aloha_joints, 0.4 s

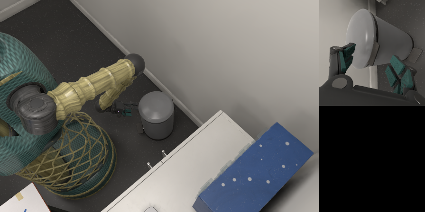R joints 72 -6 20 101 -146 -91 89, 503 -93 380, 71 -39 -58, -51 29 -81, 87. Torso joints 568. Camera 162 -873 2006, 27 37 -89, 76 -65 -4
[1.249, -0.104, 0.340, 1.759, -2.544, -1.580, 1.553, 0.78, 0.568]

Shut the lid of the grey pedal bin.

[1.362, -0.087, 0.418, 1.973, -2.501, -1.597, 1.568, 1.00, 0.569]
